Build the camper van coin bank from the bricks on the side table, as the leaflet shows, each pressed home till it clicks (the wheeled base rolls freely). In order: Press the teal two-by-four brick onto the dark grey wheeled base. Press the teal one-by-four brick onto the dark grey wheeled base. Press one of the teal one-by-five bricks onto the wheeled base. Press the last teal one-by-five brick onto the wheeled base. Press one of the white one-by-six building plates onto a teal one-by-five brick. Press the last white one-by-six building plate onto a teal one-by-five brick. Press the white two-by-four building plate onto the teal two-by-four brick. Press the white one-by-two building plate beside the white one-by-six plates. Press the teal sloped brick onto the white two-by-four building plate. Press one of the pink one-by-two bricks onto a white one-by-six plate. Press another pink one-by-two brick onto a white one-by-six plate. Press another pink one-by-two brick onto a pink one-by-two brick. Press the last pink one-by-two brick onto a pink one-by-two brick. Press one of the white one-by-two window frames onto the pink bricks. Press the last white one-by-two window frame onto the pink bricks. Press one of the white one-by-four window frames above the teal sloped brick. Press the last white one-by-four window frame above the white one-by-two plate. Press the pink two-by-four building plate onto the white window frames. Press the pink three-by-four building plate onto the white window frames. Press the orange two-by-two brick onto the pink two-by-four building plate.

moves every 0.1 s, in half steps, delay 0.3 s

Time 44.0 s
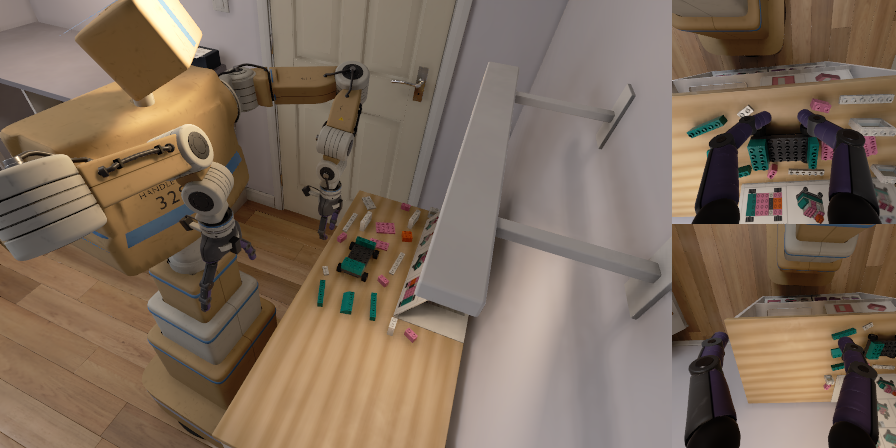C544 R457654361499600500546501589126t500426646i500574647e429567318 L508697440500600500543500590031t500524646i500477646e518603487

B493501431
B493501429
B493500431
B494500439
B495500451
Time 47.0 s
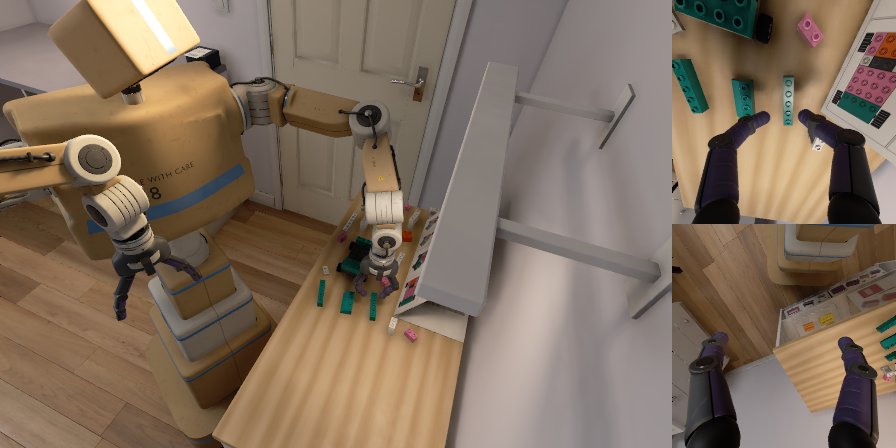C544 R425654351499600500577500564126t500426646i500574647e382567322 L539702389499600500600501491033t500525646i500476646e528604436

hold
L496498501
L496506501
L496518501
L498534501
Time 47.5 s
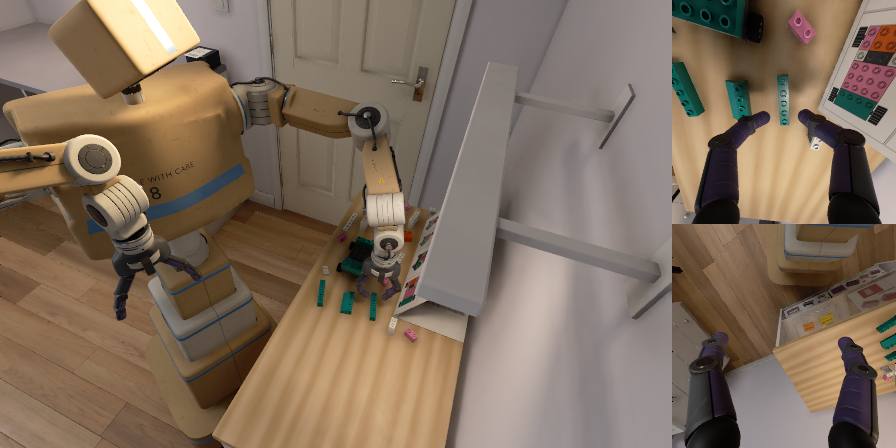C544 R425654351499600500577500564126t500426646i500574647e382567322 L540703389500600500599500489033t500525646i500476646e528604434

L497546503
L496540501
L496526501498502499500
L498512501
hold
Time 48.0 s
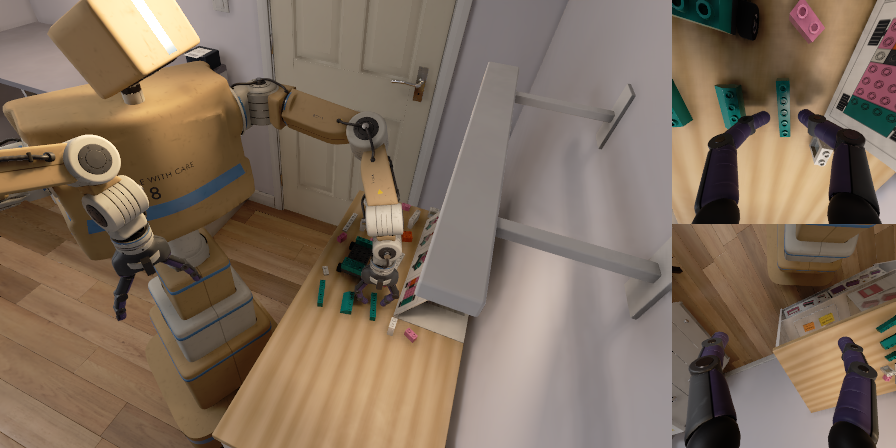C544 R425654351499600500577500564126t500426646i500574647e382567322 L540711389500600500599500489033t500525646i500476646e527609433

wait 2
Lt500495500i500505500
hold
Lt500495500
Lt500495500i500505500
Lt500495500i500505500
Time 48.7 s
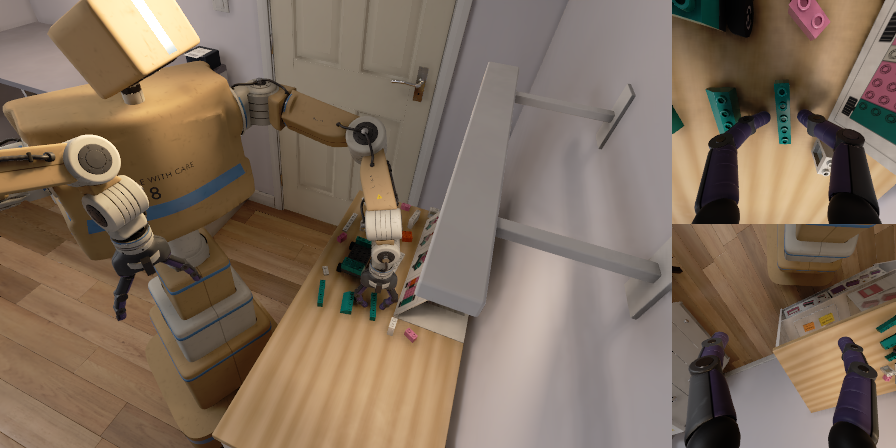C544 R425654351499600500577500564126t500426646i500574647e382567322 L540714389500600499599500488029t500523646i500477646e527612433

Lt500495500
Lt500495500i500505500
Lt500495500i500505500
Lt500499499i500501499
Lt500489495i500517493
